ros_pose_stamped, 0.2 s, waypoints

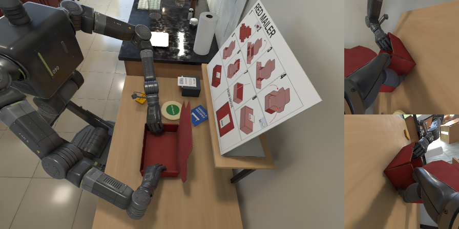R 579 -252 821, 39 29 -87, -37 92 14, 3, tips 16 43 121, 21 61 125, 4 61 124, -12 60 121, -27 61 109. L 494 -16 822, 36 -12 -93, -10 98 -16, 3, tips 15 -42 122, 21 -61 125, 3 -60 125, -12 -60 122, -27 -60 109. Base. Camera 636 -464 1647, -8 56 -82, 97 25 7
right_pose: {position: {x: 0.5786, y: -0.2525, z: 0.8210}, orientation: {x: -0.165, y: 0.953, z: 0.114, w: 0.225}}
right_gripper: {position: 0.0031}
right_thumb: {thumb_x: 0.0159, thumb_y: 0.0425, thumb_z: 0.1205}
right_index: {index_x: 0.0210, index_y: 0.0606, index_z: 0.1252}
right_middle: {middle_x: 0.0037, middle_y: 0.0606, middle_z: 0.1243}
right_ring: {ring_x: -0.0119, ring_y: 0.0602, ring_z: 0.1213}
right_little: {little_x: -0.0274, little_y: 0.0612, little_z: 0.1092}
left_pose: {position: {x: 0.4937, y: -0.0156, z: 0.8218}, orientation: {x: -0.066, y: 0.979, z: -0.071, w: 0.178}}
left_gripper: {position: 0.0032}
left_thumb: {thumb_x: 0.0147, thumb_y: -0.0422, thumb_z: 0.1222}
left_index: {index_x: 0.0209, index_y: -0.0609, index_z: 0.1249}
left_middle: {middle_x: 0.0033, middle_y: -0.0600, middle_z: 0.1249}
left_ring: {ring_x: -0.0124, ring_y: -0.0596, ring_z: 0.1218}
left_little: {little_x: -0.0275, little_y: -0.0604, little_z: 0.1093}
base: {forward: 0.0000, left: 0.0000, turn_left: 0.000}

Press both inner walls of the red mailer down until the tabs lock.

right_pose: {position: {x: 0.5805, y: -0.2604, z: 0.8227}, orientation: {x: -0.153, y: 0.947, z: 0.165, w: 0.230}}
right_gripper: {position: 0.0000}
right_thumb: {thumb_x: 0.0191, thumb_y: 0.0642, thumb_z: 0.1088}
right_index: {index_x: 0.0200, index_y: 0.0407, index_z: 0.1171}
right_middle: {middle_x: 0.0042, middle_y: 0.0531, middle_z: 0.1213}
right_ring: {ring_x: -0.0116, ring_y: 0.0559, ring_z: 0.1197}
right_little: {little_x: -0.0273, little_y: 0.0594, little_z: 0.1085}
left_pose: {position: {x: 0.4907, y: -0.0105, z: 0.8259}, orientation: {x: -0.076, y: 0.971, z: -0.131, w: 0.187}}
left_gripper: {position: 0.0000}
left_thumb: {thumb_x: 0.0194, thumb_y: -0.0700, thumb_z: 0.1074}
left_index: {index_x: 0.0202, index_y: -0.0437, index_z: 0.1182}
left_middle: {middle_x: 0.0040, middle_y: -0.0511, middle_z: 0.1209}
left_ring: {ring_x: -0.0119, ring_y: -0.0550, ring_z: 0.1201}
left_little: {little_x: -0.0265, little_y: -0.0576, little_z: 0.1083}
base: {forward: -0.0001, left: 0.0000, turn_left: 0.000}
